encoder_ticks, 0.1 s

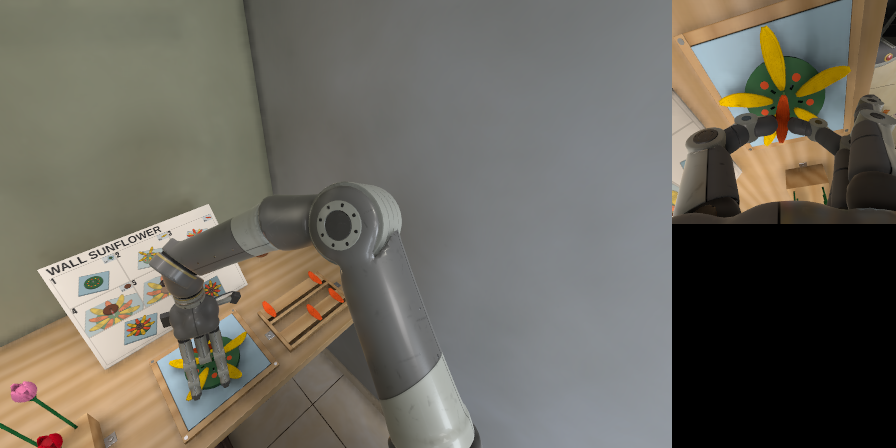R joints -11 40 47 96 -45 66 -152, 444 425 78, -7 7 -99, -94 -35 4, 12, tips 0 -20 158, 30 105 172, 0 15 160, -30 106 171. Torso joints 687. Base. Camera 26 146 751, 80 -10 -60, -13 -99 0
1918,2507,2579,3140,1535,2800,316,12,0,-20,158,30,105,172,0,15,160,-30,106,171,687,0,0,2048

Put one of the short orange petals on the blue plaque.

1885,2534,2607,3135,1508,2798,229,0,0,-18,157,30,111,168,0,12,159,-30,111,168,687,0,0,2048
